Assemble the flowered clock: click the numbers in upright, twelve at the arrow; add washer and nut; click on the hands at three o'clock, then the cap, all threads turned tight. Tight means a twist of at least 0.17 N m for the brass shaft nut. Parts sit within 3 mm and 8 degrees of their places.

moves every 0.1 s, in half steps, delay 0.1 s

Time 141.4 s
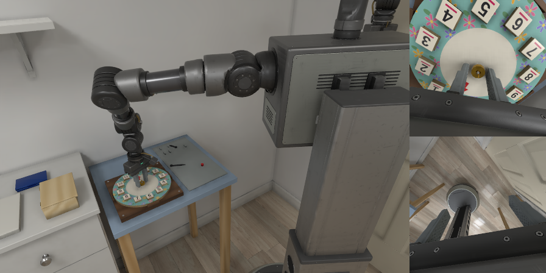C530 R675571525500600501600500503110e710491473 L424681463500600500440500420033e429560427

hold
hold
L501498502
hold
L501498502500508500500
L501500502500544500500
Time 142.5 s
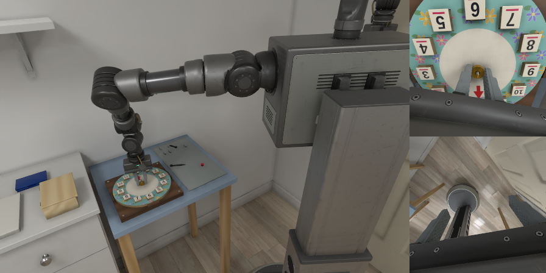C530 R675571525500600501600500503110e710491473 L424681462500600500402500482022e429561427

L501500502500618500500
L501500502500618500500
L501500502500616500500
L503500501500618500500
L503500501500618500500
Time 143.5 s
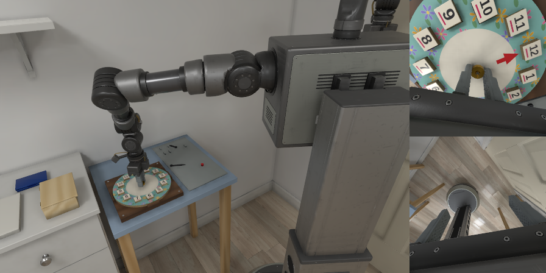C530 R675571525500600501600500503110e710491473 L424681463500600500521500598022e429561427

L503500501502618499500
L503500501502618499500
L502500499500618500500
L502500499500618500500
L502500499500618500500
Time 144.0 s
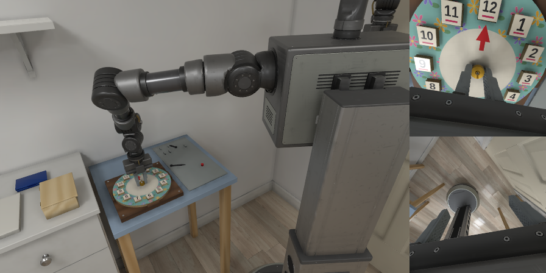C530 R675571525500600501600500503110e710491473 L424681463500600500593500537022e429561427

L502500499500618500500
L502500499500616500500
L502500499500616500500
L502500499500618500500
L502500499500620500500
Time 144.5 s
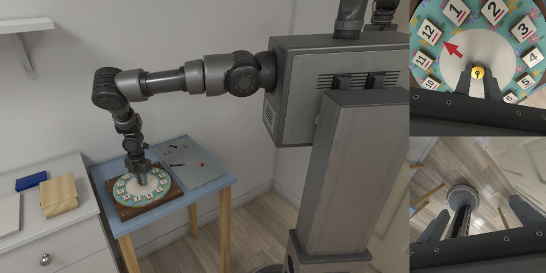C530 R675571525500600501600500503110e710491473 L424681463500600500582500443022e429561427

L500500500500620500500
L500500500500612500500
L500500500500574500500
hold
L500500500500506500500
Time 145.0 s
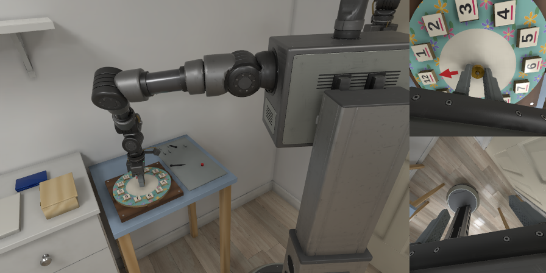C530 R675571525500600501600500503110e710491473 L424681463500600500515500401022e429561427

hold
hold
L500500500500500500511
hold
L500498500
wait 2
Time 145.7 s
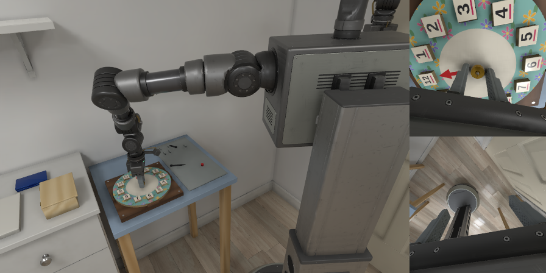C530 R675571525500600501600500503110e710491473 L424681463500600500514500401033e429561427

hold
L500500500500476500500
L500500500500436500500
L500500500500400500500
L500500500500386500500
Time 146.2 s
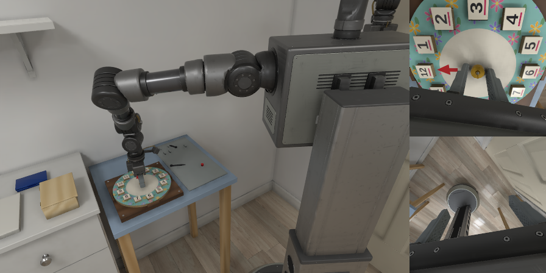C530 R675571525500600501600500503110e710491473 L424681463500600500539500408033e429561427

L500500500500382500500
L501500497500382500500
L501500497500382500500
L500500500500382500500
L501500502500382500500
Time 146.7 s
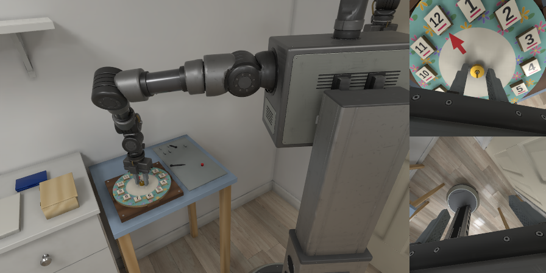C530 R675571525500600501600500503110e710491473 L424681462500600500598500481033e429561427

L501500502500382500500
L500500500500382500500
L500500500500382500500
L499500498500384500500
L499500498500384500500
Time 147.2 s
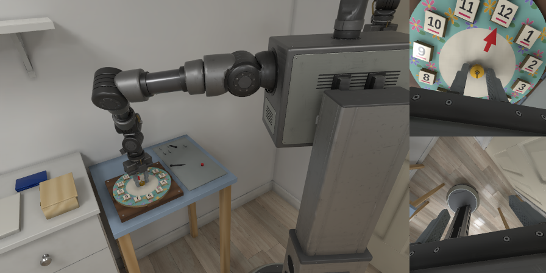C530 R675571525500600501600500503110e710491473 L424681463500600500570500571033e429561427

L500498500500382500500
L500498500500380500500
L500498500500404500500
L500500500500448500500
hold
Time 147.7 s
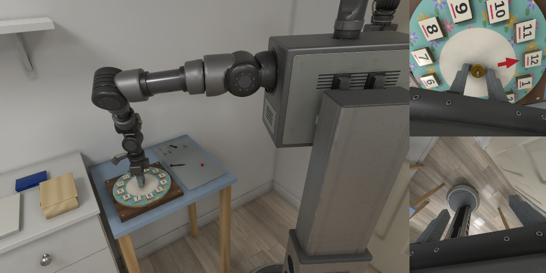C530 R675571525500600501600500503110e710491473 L424681463500600500489500599033e429561427

hold
L500500500500500500467
hold
hold
hold
hold
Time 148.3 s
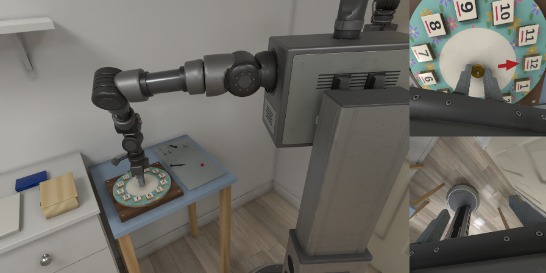C530 R675571525500600501600500503110e710491473 L424681463500600500486500599023e429561427

hold
L502500499500524500500
L502500499500568500500
L502502499500604500500
L502502499500618500500
L502502499500622500500
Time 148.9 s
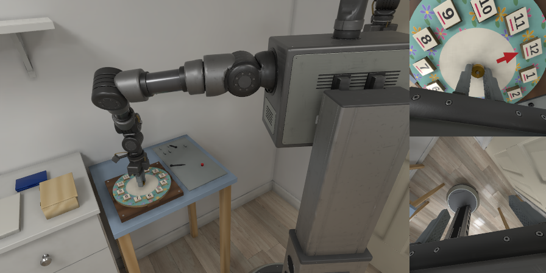C530 R675571525500600501600500503110e710491473 L424681463500600500532500595022e429561427

L502502499500622500500
L502502499500622500500
L503502501500620500500
L503502501500620500500
L503502501500622500500
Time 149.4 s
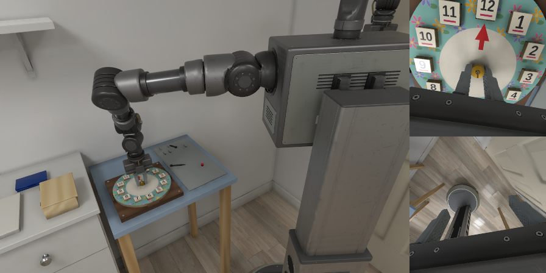C530 R675571525500600501600500503110e710491473 L424681462500600500594500533022e429561427

L503502501500622500500
L503502501500622500500
L503502501500598500500
L503502501500554500500
hold
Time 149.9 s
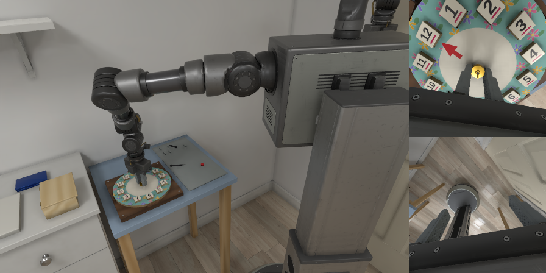C530 R675571525500600501600500503110e710491473 L424681463499600500581500442022e429561427

hold
hold
L503502501499518498500
L503502501499534498500
L503502501499546498500
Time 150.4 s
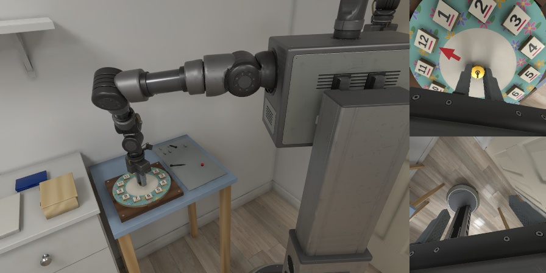C530 R675571525500600501600500503110e710491473 L424681463499600500574500433023e429561427

L502500499500544500500
L502500499500530500500
L501500497500514500500
hold
hold
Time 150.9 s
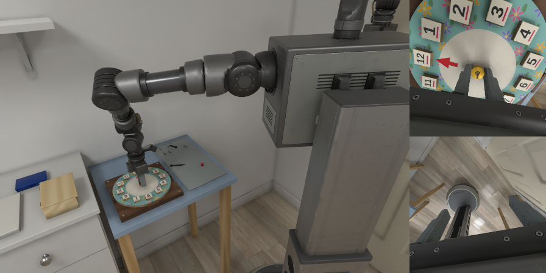C530 R675571525500600501600500503110e710491473 L424682463500600500554500416024e429561427

L502500499500502500511
hold
hold
hold
L500496500
L498482501
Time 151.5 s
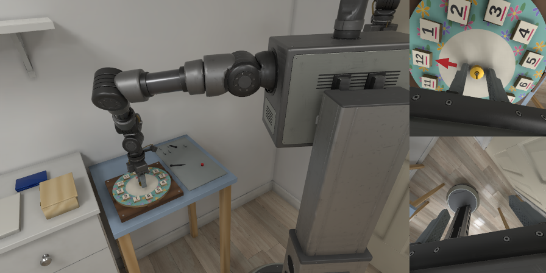C530 R675571525500600501600500503110e710491473 L424682462500600500553500415035e429561427

L498464501
L500452500
L501452502500498500489
L506468515500488500500
L512486532500476500500
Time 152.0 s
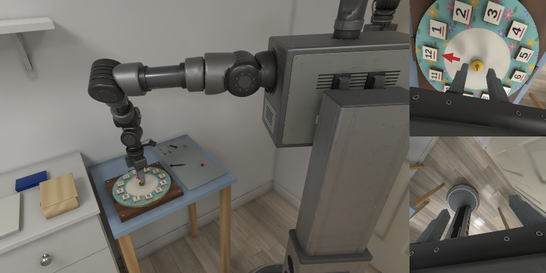C530 R675571525500600501600500503110e710491473 L424674463500600500553500415035e428554426

L519500554500462500500
L524502574500448500500
L531502591499438498500
L533500598500430500500
L535500602500428500500e518576556
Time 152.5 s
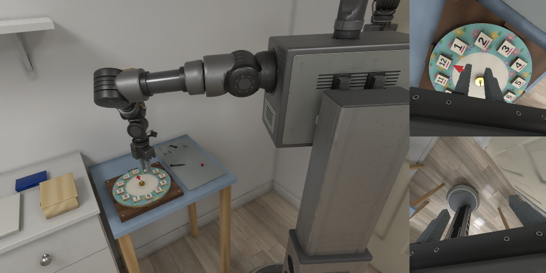C530 R675571525500600501600500503110e710491473 L428672476500600500578500438024e429563429

L537500601500428500500
L536500604500428500500
L536500599500428500500
L537500601500426500500e536546588
L537500601500428500500e537526594
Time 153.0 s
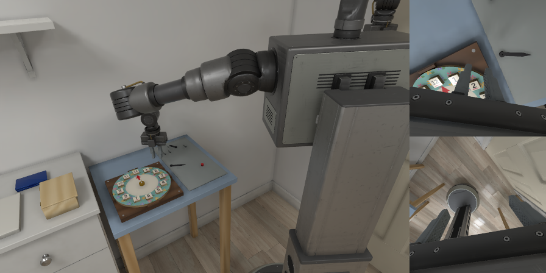C530 R675571525500600501600500503110e710491473 L437672501501600500600499493024e435580445

L535500602498428501500e541508601
L535502602498428501500e547500602
L535512602499428503500e555500604
L534524600501428502500e567512605
L530534593501434502500
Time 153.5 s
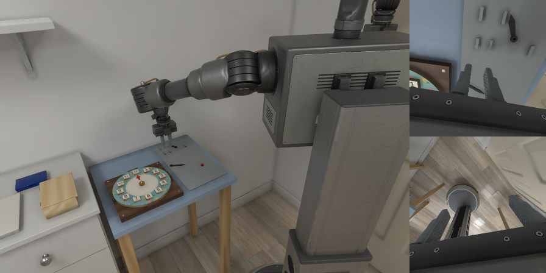C530 R675571525500600501600500503110e710491473 L445673525501600500586500552024e445583469

L527538584501440502500
L522538563501454502500
L516532544500468500500
L507520521500484500500
hold
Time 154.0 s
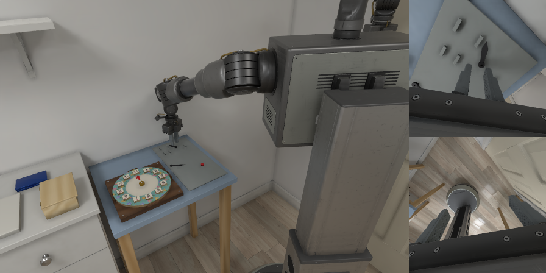C530 R675571525500600501600500503110e710491473 L452682544501600499553500585024e467588492

hold
hold
hold
L500512500
L502520499
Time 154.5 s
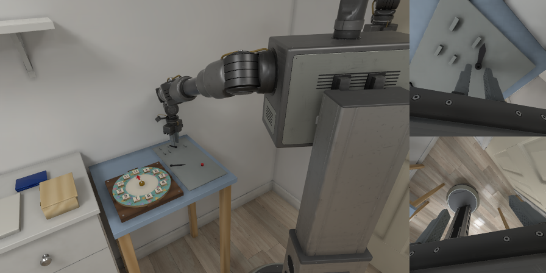C530 R675571525500600501600500503110e710491473 L452682544500600500553500585024e467588492

L502524499
L500520500
L500516500
L500510500
L501506502
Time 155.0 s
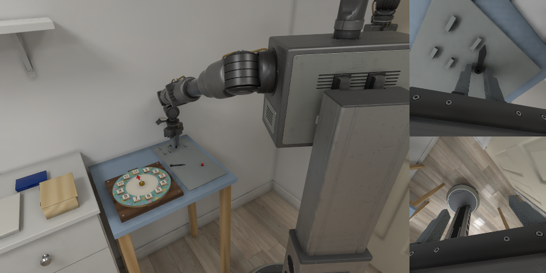C530 R675571525500600501600500503110e710491473 L452687544500600500553500585024e471590494

L501502502500500500476
hold
L499500498
hold
hold
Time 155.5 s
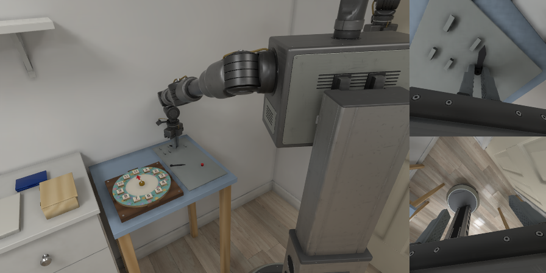C530 R675571525500600500600500503110e710491473 L452688545500600500553500585013e473591496

hold
L500496500
L500480500
L499458498500502500500
L494444485500512500500
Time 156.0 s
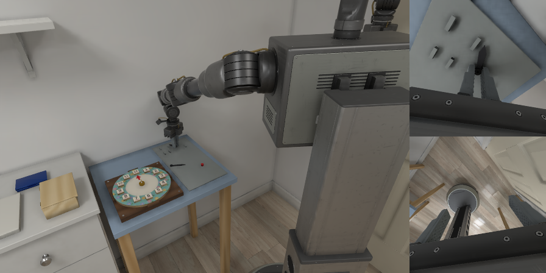C530 R675571525500600500600500503110e710491473 L452686545500600500553500585013e471590494

L488440468500522500500
L482442444502540499500
L475450424502554499500
L471470408499566498500e418464413
L467490402499570498500
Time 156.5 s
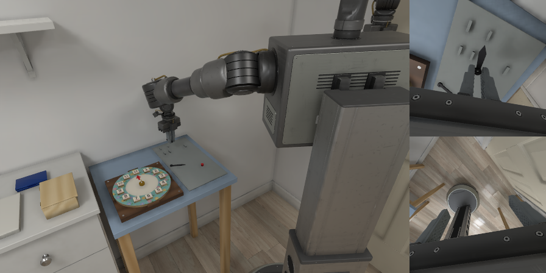C530 R675571525500600500600500503110e710491473 L447672531499600501579500562013e448582474

L466500397499574498500
L466500397499574498500
L465500398499574498500
L465500398500574500500
L465500398500574500500
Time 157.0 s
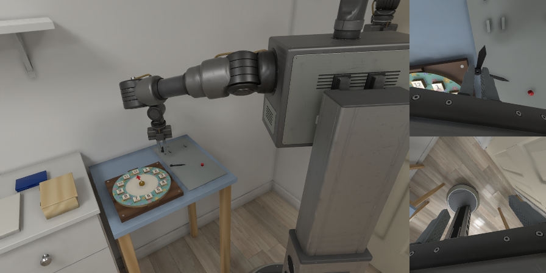C530 R675571525500600500600500503110e710491473 L439672509500600500599500511013e437576457

L465500398500574500500
L463498399500574500500
L465500398500574500500
L465500398500574500500
L466500400499572498500
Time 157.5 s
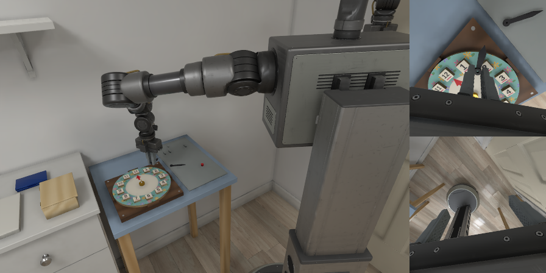C530 R675571525500600500600500503110e710491473 L431672484500600500587500451013e430566437

L468498408499568498500
L471500417500560500500
L478504437500548500500
L484508456500534500500
L492508477500518500500
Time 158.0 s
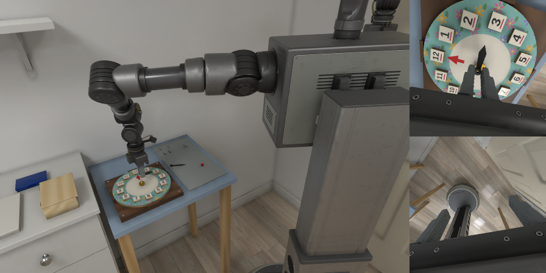C530 R675571525500600501600500503110e710491473 L424672465500600500553500415013e428556425

hold
L500500500
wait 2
L500500500500498500500
L500502500
L501506502500498500500
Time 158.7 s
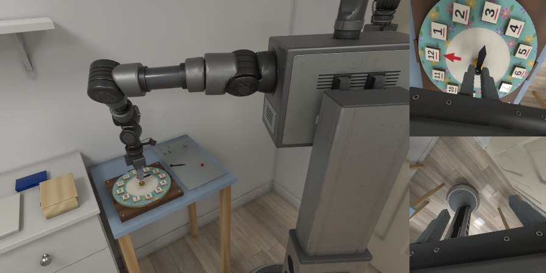C530 R675571525500600501600500503110e710491473 L424673463500600500549500413013e428555424

L503508501
L502514499
L499518498
L500520500
L500520500
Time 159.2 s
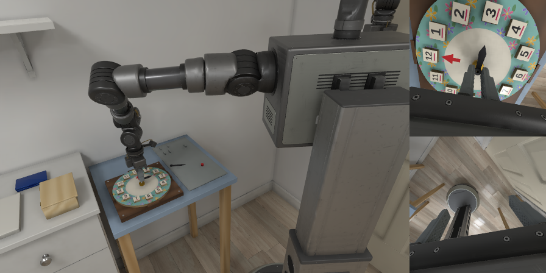C530 R675571525500600501600500503110e710491473 L424676463500600500550500413013e428557425

hold
hold
L500500500
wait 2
L500506500
L500512500
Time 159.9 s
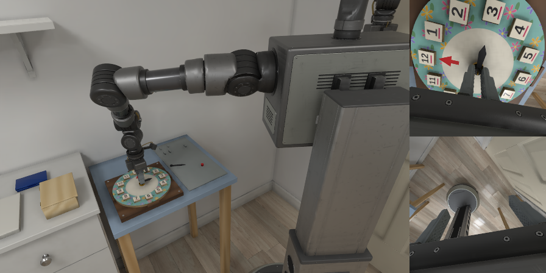C530 R675571525500600501600500503110e710491473 L424678463500600500550500413013e428558426

L500516500
L500516500
hold
hold
L500510500
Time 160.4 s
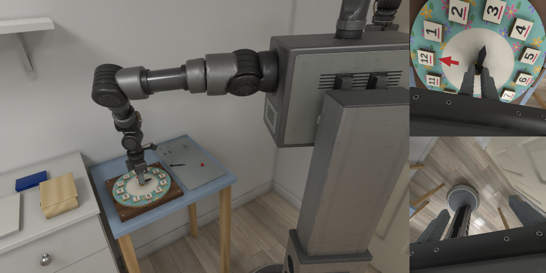C530 R676571525500600501600500503110e710491473 L424679463499600500550501413013e428559427

L500506500499500498510
L500504500499500498509
hold
L501504502500500500500
L501498502
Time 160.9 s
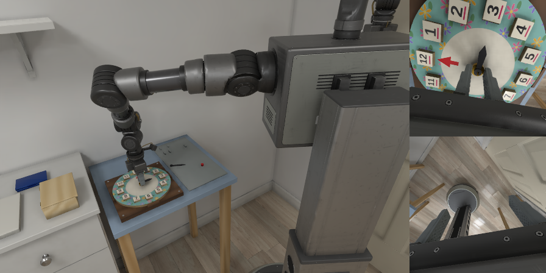C530 R675571525500600501600500503110e710491473 L424680463500600500550500413022e428559427

L500486500
L499478498
L500478500
L500486500
L500494500
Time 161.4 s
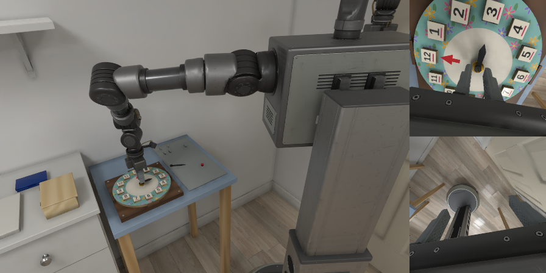C530 R675571525500600501600500503110e710491473 L424676463500600500550500413022e428557426

hold
hold
L500500500500500500487
hold
hold
hold
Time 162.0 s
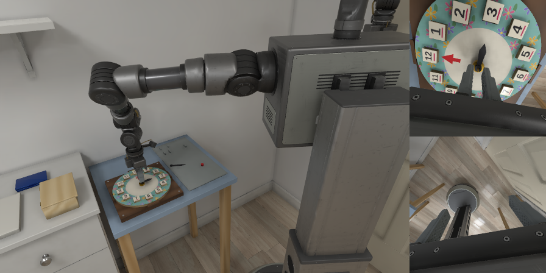C530 R675571525500600501600500503110e710491473 L423676463500600500550500413010e428557425

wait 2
L502504499
L502510499
L500516500
L500520500
L500522500
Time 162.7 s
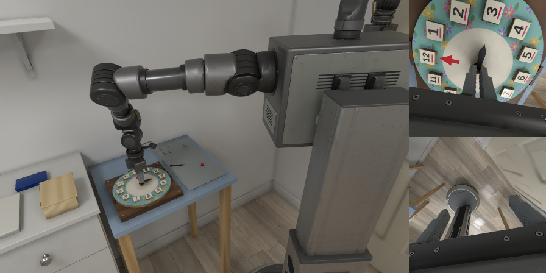C530 R675571525500600501600500503110e710491473 L424678463500600500550500413008e428558426

L500526500
L500530500
hold
L500522500
L500510500
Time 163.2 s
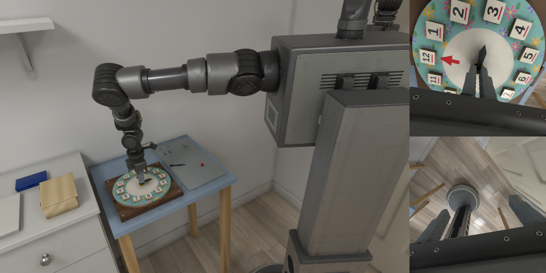C530 R676571525500600501600500503110e710491473 L424678463499600500550501413008e428559427

L500502500
hold
hold
hold
hold
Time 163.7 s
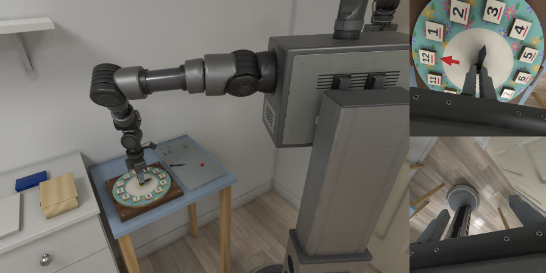C530 R675571525500600501600500503110e709491473 L424678463500600500550500413008e428558426

L500478500
L501458502
L508460514
L521482529500502500516
L536496551500506500500
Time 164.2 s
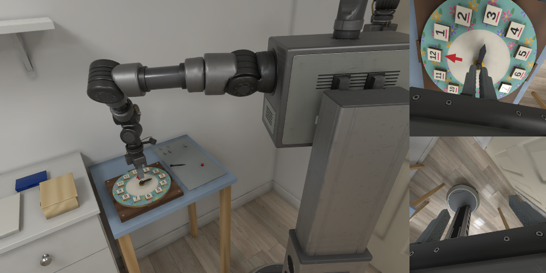C530 R675571525500600501600500503110e709491473 L425672464500600500550500413008e428555424

L548500572500508500500
L556502586500508500500
L562504592500510500500
L564512595500510500500
L565524594500510500500
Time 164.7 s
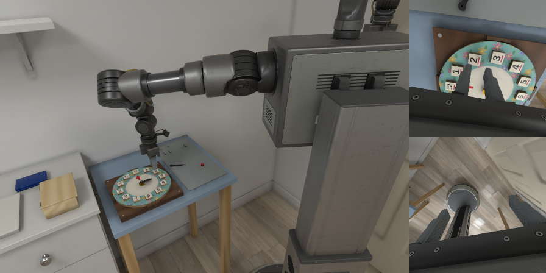C530 R675571525500600501600500503110e710491473 L437672482500600500544500410024e429563433

L561536587500508500500e527562579
L554540578500508500500e530554577
L539538561500506500500
L528532541
L514518520
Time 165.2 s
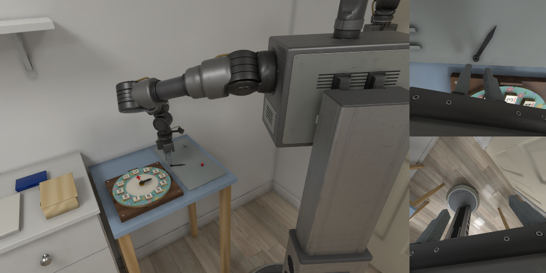C530 R675571525500600500600500503110e710491473 L449681501500600500538500407024e435577451

L506508506
L500500500
L502500499500502500500
hold
hold
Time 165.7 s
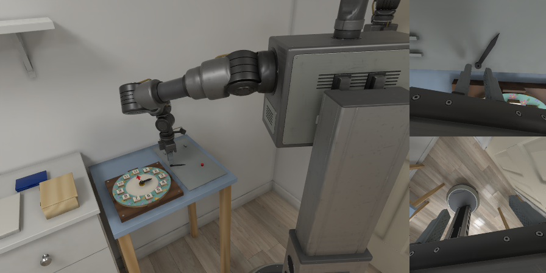C530 R675571525500600501600500503110e710491473 L450682503500600500537500407024e437579453

L502510499
L502520499
L502524499
L500520500
L499514498
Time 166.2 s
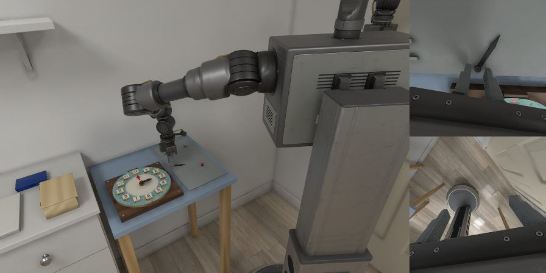C530 R675571525500600501600500503110e710491473 L451686503500600500537500407024e438581454

L500512500
hold
L500504500500500500476
hold
hold
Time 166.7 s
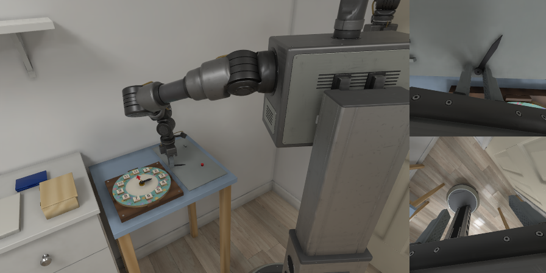C530 R675571525500600501600500503110e710491473 L450688503500600500537500407014e438582455

hold
L500496500
L500478500
L499458498
L495442491500490500500
L490440483500478500500
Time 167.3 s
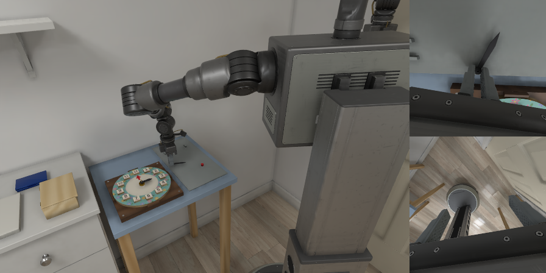C530 R675571525500600500600500503110e710491473 L450684503500600500537500407012e437580454

L482442473500462500500
L476452466500448500500
L471470457500438500500
L469488453500432500500
L467500450500430500500
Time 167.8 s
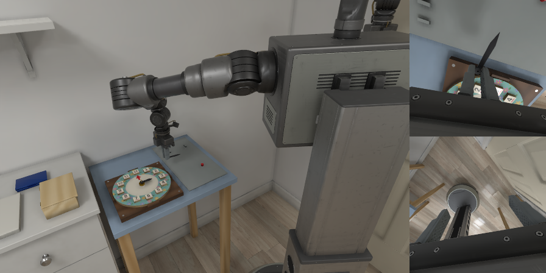C530 R675571525500600500600500503110e710491473 L446672496500600500566500425012e432572445

L465500451499428498500
L467500450499428498500
L468500452500428500500
L467500450500430500500
L467500450500430500500
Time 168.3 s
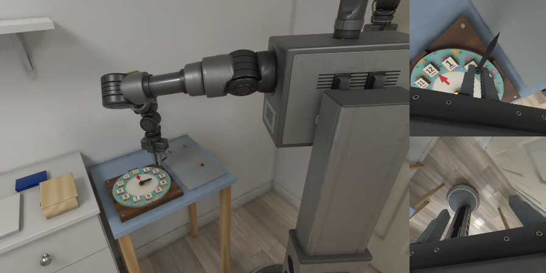C530 R675571525500600500600500503110e710491473 L438672484500600500597500474012e430566436

L467500450500430500500
L467500450500428500500
L465498451500428500500
L465498451500430500500
L470500455500434500500
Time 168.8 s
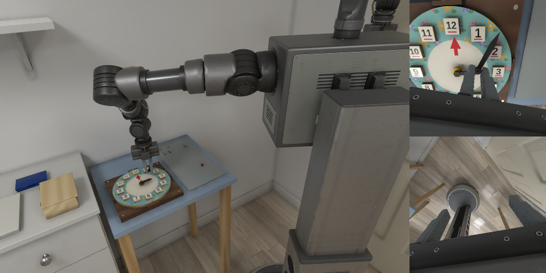C530 R675571525500600501600500503110e710491473 L430672472500600500594500533012e428559428

L472500459500440500500
L478504466498454501500
L484508477500468500500
L493508488500484500500
hold
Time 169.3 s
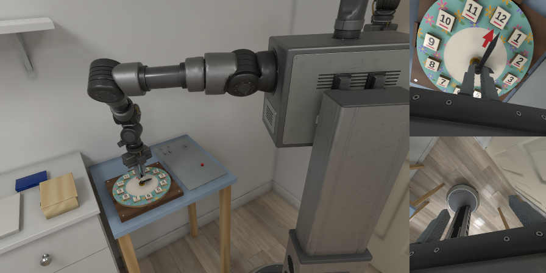C530 R675571525500600501600500503110e710491473 L424673463500600500571500571012e428554425

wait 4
L501500502
hold
hold
hold
L502500499500506500500
L502502499500512500500
